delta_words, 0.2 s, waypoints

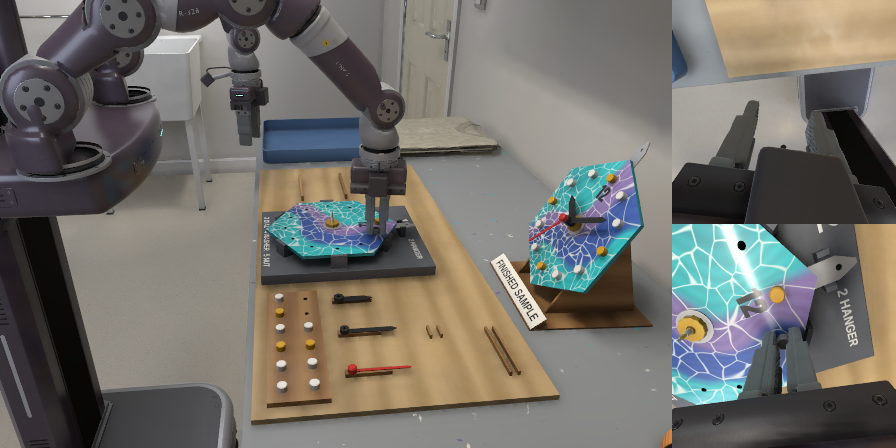R 75 457 882, 0 100 0, 100 0 -8, 12. L -200 400 1229, 0 100 0, -18 0 -98, 51. Base. Camera 530, 0 46 89, 100 0 0

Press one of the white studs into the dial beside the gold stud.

R down 4 near 1 tipaway 0 close 12 L right 0 B500500500
